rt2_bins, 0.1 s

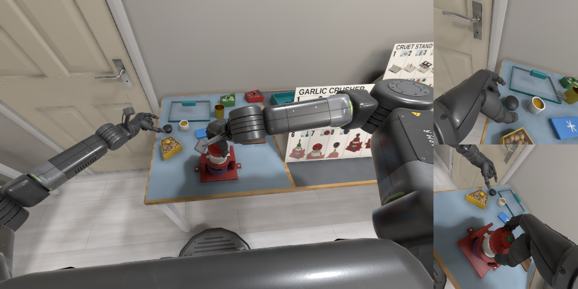R 384 -38 155, 2 -3 -100, 91 42 0, 63, tips 15 9 124, 24 86 126, 7 86 125, -10 43 56, -22 41 51. L 593 211 69, 31 -70 -64, -91 -41 0, 52, tips 15 -1 124, 15 -92 126, 6 -44 74, -10 -40 66, -22 -39 60. Base. Head -5 53. Camera 66 -5 599, 59 -5 -81, -9 -100 0

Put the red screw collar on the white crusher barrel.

0 128 128 124 128 128 128 127 128 128 128 128 128 128 128 128 128 128 128 128 128 128 128 128 128 128 128 128 128 118 128 128 128 128 128 128 128 128 128 128 128 128 128 128 128 128 128 128 128 128
